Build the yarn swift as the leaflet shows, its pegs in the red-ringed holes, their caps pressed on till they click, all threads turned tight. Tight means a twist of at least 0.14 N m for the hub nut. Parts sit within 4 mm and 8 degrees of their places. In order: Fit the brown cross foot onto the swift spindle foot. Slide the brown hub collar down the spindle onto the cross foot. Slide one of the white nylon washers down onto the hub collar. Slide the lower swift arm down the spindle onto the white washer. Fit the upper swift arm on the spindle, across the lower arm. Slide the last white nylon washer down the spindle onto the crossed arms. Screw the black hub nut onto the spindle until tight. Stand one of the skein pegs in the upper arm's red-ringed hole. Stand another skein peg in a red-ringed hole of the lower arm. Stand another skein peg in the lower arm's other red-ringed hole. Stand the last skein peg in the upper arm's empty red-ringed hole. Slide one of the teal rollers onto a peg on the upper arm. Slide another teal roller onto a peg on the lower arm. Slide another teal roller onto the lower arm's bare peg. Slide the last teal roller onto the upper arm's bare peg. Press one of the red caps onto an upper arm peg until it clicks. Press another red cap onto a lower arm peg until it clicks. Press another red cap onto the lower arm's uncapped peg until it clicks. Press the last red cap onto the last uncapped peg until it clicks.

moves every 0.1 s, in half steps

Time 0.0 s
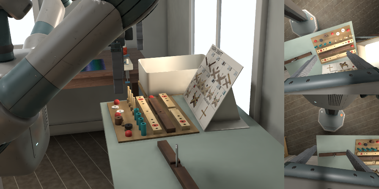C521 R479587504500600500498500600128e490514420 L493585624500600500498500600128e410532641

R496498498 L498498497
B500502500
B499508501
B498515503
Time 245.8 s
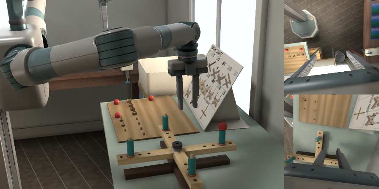C521 R532628557501600499598499519041e479555490 L444585755500600500482500598128e359532758

R401524604
R402524603
R402524603
R402522603e529486562
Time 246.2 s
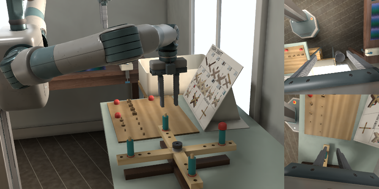C521 R517632574501600499598499519041e482554496 L444585755500600500482500598128e360532758

R402522603
R402524603
R401524601
R401524601
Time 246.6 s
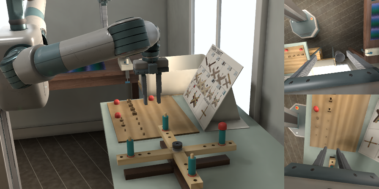C521 R503635588501600499598500519041e487552508 L444585755500600500482500598128e360532758

R401524601e531492602
R403522600e528490608
R404522602e525494619
R403522600e521496624
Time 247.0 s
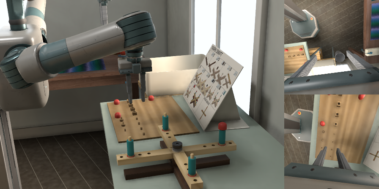C521 R488639605501600499598500519041e492550526 L444585755500600500482500598128e360532758

R402524603e517500629
R405526599
R415542589
R430556571
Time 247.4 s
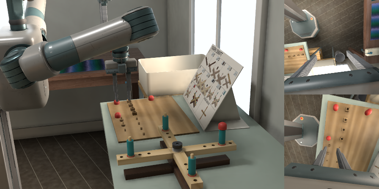C521 R471645624501600499598500519041e494550547 L444586755500600500482500598128e360532758

R453564546
R475558524
R488540507
hold
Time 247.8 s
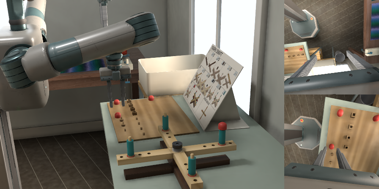C521 R465654630500600499598500519041e496557557 L444586755500600500482500598128e360532758

hold
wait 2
R499500498
hold
hold
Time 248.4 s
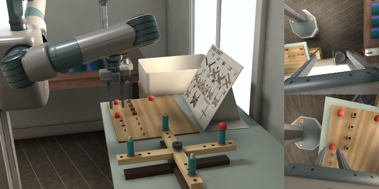C521 R465655630500600500598500519041e496557557 L444585755500600500482500598128e360532758

R500498496
hold
hold
hold
hold
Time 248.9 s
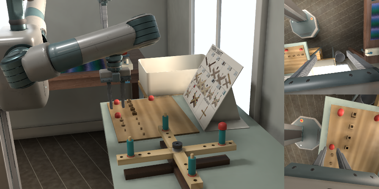C521 R465655629500600500598500519041e496557557 L444585755500600500482500598128e360532758

R499510498
R499520498
R499530498
R499534498e504522511
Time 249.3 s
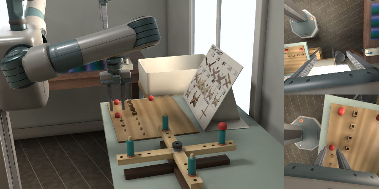C521 R465658629500600500598500519041e496559557 L444585755500600500482500598128e360532758

R497532499e503516512
R497530499e503518510
R499528498
R499526498
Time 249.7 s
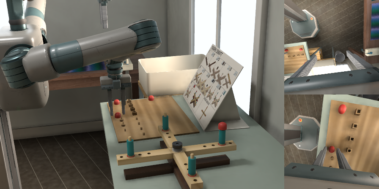C521 R465664630500600500598500519041e497562559 L444586755500600500482500598128e360532758

R499520498
R499512498
R499506498
hold
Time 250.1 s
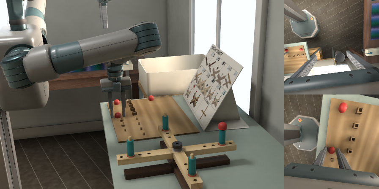C521 R465666630500600500598500519041e497564559 L444585755500600500482500598128e360532758

R498500497
R498498497500500500475
hold
hold
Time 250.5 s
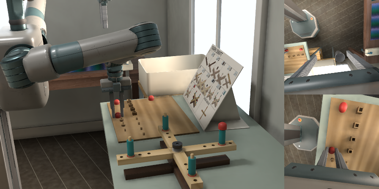C521 R465666629500600500598500519027e497564559 L444585755500600500482500598128e360532758

hold
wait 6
R497474499
R500452493
R512438465
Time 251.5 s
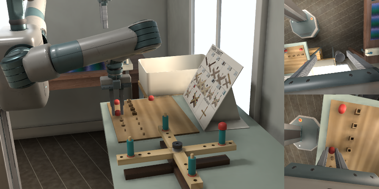C521 R465663629500600500598500519027e497562558 L444586755500600500482500598128e360532758

R526440429
R542446397e492460375
R551454376e486466356
R555458367e477472345
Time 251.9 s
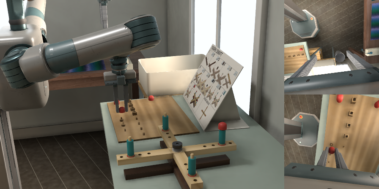C521 R472653613500600500598500519027e496556541 L444585755500600500482500598128e360532758

R554462365e470482344
R554462365e461490345
R554462365e452492345
R555462364e442496349
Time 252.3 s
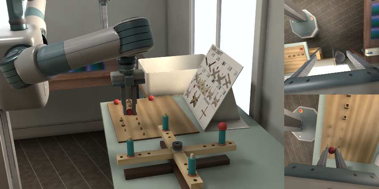C521 R481647592500600500598500519027e490553514 L444585755500600500482500598128e359532758

R554462362e435498355
R555462364e430504363
R555462364e426508372
R555462364e422512381
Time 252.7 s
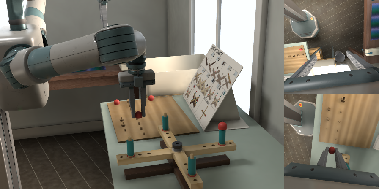C521 R491641570500600500598500519027e479554491 L444585755500600500482500598128e359532758

R555462364e421516391
R554462365e422518402
R554462365e424518412
R555462364
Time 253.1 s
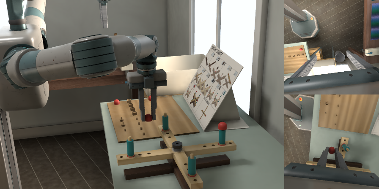C521 R500635548500600501598500519027e466557473 L444585755500600500482500598128e360532758

R555462364
R555462364
R555462364
R555462364e452514461
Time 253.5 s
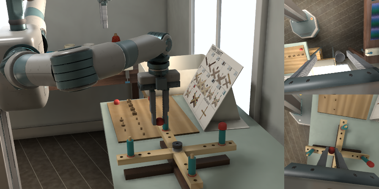C521 R509629527500600501598500519027e455561463 L444585755500600500482500598128e360532758

R555462364e459510468
R556462366e468506477
R556462366e477506484
R556462366e485504490
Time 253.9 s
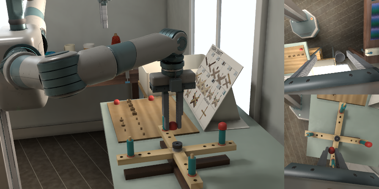C521 R517624508499600501598500519027e448563458 L444585755500600500482500598128e360532758

R556462366e494498497
R555464371
R551470380
R537492409
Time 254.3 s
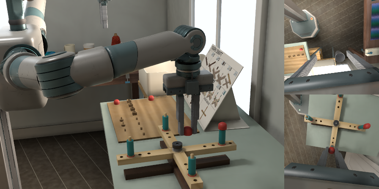C521 R526619487499600501598500519027e447563457 L444585755500600500482500598128e360532758

R524514442
R513520471
R505514488
hold
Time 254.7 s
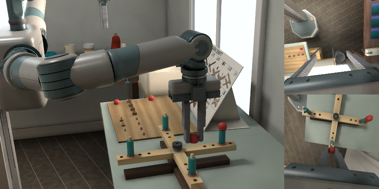C521 R529621479500600500598500519027e448564457 L444585755500600500482500598128e360532758

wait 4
R499498503
hold
hold
hold
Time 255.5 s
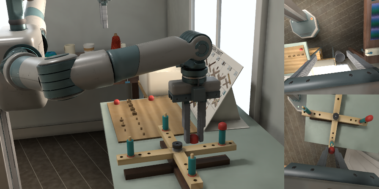C521 R529622479500600500598500519027e448564457 L444585755500600500482500598128e360532758

hold
R497510506
R496522509
R495532512
R494534510
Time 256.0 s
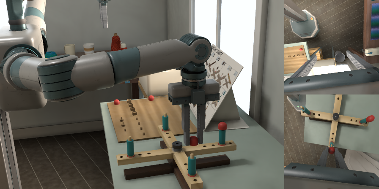C521 R529624480500600500598500519027e448565457 L444585755500600500482500598128e360532758

R495532507
R496530505
R497524502
R498518501
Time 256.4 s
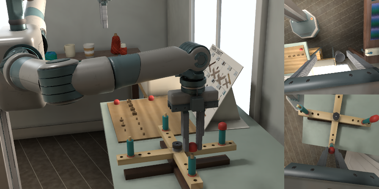C521 R529629481500600500598500519027e448567457 L444585755500600500482500598128e360532758

R498516501
R498514501
R497514499
R497514499
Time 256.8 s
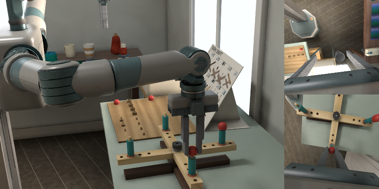C521 R529633482500600500598500519027e448568456 L444585755500600500482500598128e360532758

R497518499
R497522499
R498528501
R498532501e504500502
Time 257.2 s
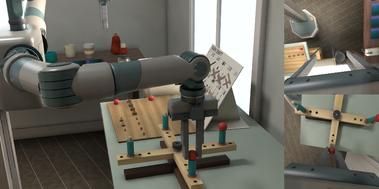C521 R529635481500600500598500519027e448569456 L444585755500600500482500598128e360532758

R498532501e504500502
R498528501e503506501
R497528499e503506501
R497528499e503506501
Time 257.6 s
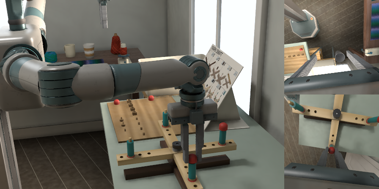C521 R529639482501600499598500519027e448569456 L443585755500600500482500598128e360532758

Re503506501
hold
hold
hold
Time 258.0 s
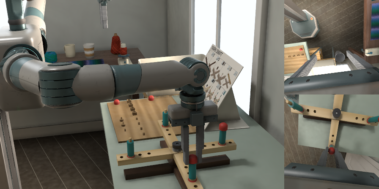C521 R529640482501600499598500519027e448569456 L444586755500600500482500598128e360532758

hold
hold
hold
hold
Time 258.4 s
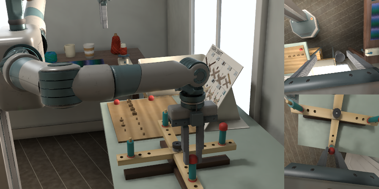C521 R529640482501600499598499519026e448569456 L444585755500600500482500598128e360532758

R496506498
R496494498
R496484498
R496476498
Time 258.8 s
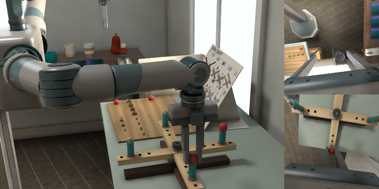C521 R529639482500600500598500519026e448569456 L444585755500600500482500598128e360532758

R497470499
R496466500
hold
R497484499
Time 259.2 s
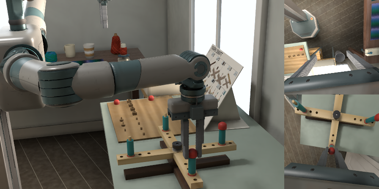C521 R529635482500600500598500519026e447568456 L444585755500600500482500598128e360532758

hold
hold
hold
R498504501
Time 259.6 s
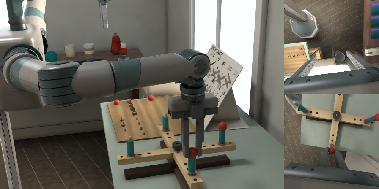C521 R529634481500600500598500519026e447568456 L444585755500600500482500598128e360532758

R498510501
hold
R497506499
R497502499
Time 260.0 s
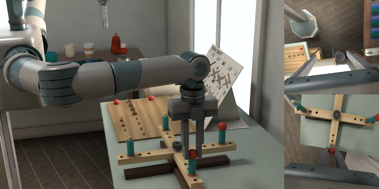C521 R529636482500600500598500519026e448568456 L444585755500600500482500598128e360532758

R497500499500500500515
hold
hold
hold
R498496501
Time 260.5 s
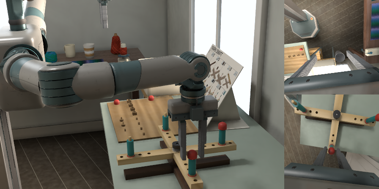C521 R529636481500600500598500519041e448569456 L444585755500600500482500598128e360532758

R498476501
R498454508
R495432531
R491424561
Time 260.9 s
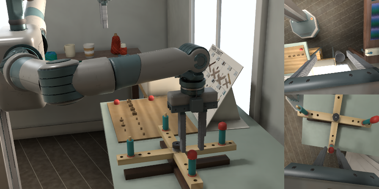C521 R529629484500600500598500519041e448567457 L444585755500600500482500598128e360532758

R486442596e518466519
R482468621e529468527
R480492637500500500500e537470532
R479504644e542474536
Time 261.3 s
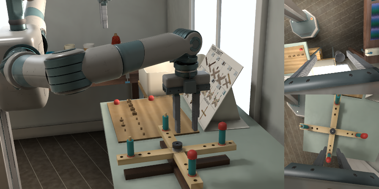C521 R526624503500600499598500519041e452562460 L444585755500600500482500598128e360532758

R478508645e547474542
R478510645
R478510645
R479510644
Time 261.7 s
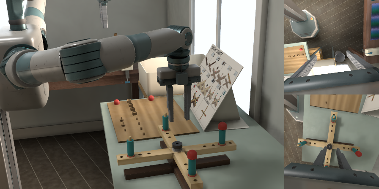C521 R523625526500600499598500519041e460558467 L444585755500600500482500598128e360532758

R479512644e563474570
R480510645e565472576
R478510645e564472583
R478510645e566476589
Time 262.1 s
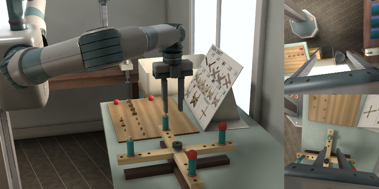C521 R520627550500600499598500519041e470553479 L444585755500600500482500598128e360532758

R479510644e564478595
R479510644e564482602
R479510644e560484608
R479510644e556486613
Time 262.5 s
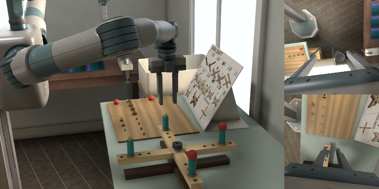C521 R517629574500600499598500519041e480550495 L444585755500600500482500598128e360532758

R479510644e552486618
R479510644
R479510644
R480510641
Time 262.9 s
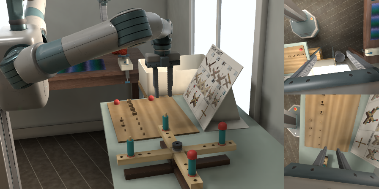C521 R514631597500600499598500519041e488547515 L444585755500600500482500598128e359532758

R479510644
R478510642e526502633
R479510644e519504637
R481510643e513506638
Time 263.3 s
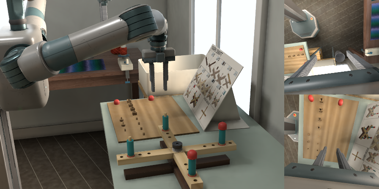C521 R511633621500600499598500519041e493548537 L444585755500600500482500598128e359532758

R479510644
R478510642
R478510642
R480510641
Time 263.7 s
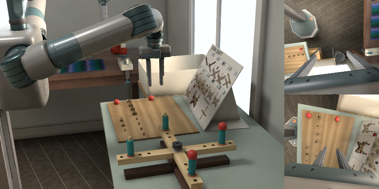C521 R508635644500600499598500519041e494550559 L444585755500600500482500598128e359532758

R481510643
R480512641
R481524638
R480542629e461550636
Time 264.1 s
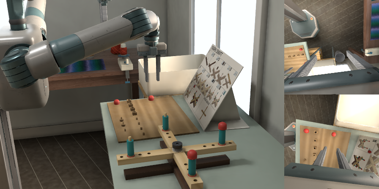C521 R505637664500600499598501519041e490555582 L444585755500600500482500598128e359532758

R484566604
R488586574
R494586541
R497574518
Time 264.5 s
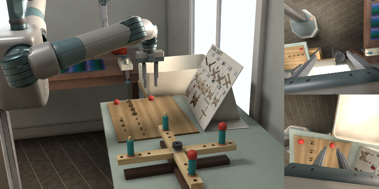C521 R503651680500600499598501519041e485565598 L444586755500600500482500598128e360531758

R499546505
hold
R497506499
hold
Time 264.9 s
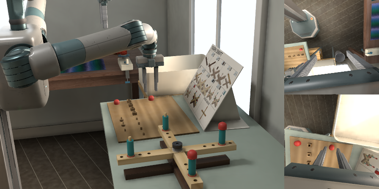C521 R503655680500600500598500519041e485569599 L444585755500600500482500598128e359531758

hold
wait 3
R499496494
hold
hold
